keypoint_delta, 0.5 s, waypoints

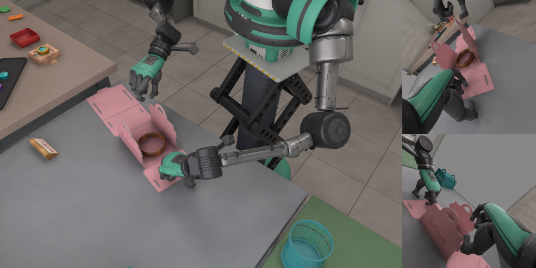R -165 647 734, -19 89 -41, -38 -46 -80, 22, tips 16 21 107, 17 73 108, 6 44 75, -10 40 66, -21 39 59. L -64 763 537, -6 100 6, 75 9 -65, 22, tips 16 -21 106, 17 -72 108, 6 -44 74, -10 -40 66, -22 -39 60. Base. Camera 762, 0 73 68, 100 0 0

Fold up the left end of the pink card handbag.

R427530495530511568531533550t500500500i500500500m500500500r500500500l500500500 L500505500496500503503501497t500500500i499499500m500500501r500500500l501500500 B500500500
